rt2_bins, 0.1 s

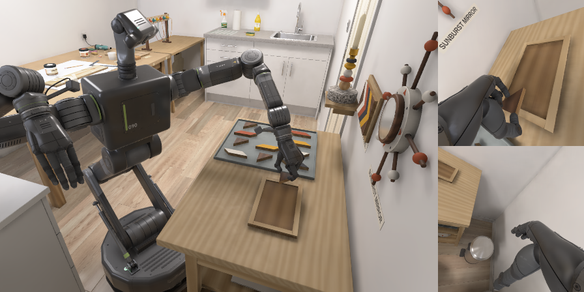R 333 -341 258, 0 0 -100, 100 0 0, 96, tips 15 -12 123, 21 106 124, 4 106 125, -13 107 122, -28 104 102. L 585 280 46, -2 -3 -100, -96 29 1, 23, tips 17 -20 107, 17 -72 108, 6 -45 62, -10 -42 56, -22 -41 51. Base. Camera 964 -464 663, -59 61 -53, 71 71 2

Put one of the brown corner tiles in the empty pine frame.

0 128 128 128 128 128 128 0 128 128 128 128 128 128 128 128 128 128 128 128 128 128 128 131 125 126 128 128 126 234 128 128 128 128 128 128 128 128 128 128 128 128 128 128 128 128 128 128
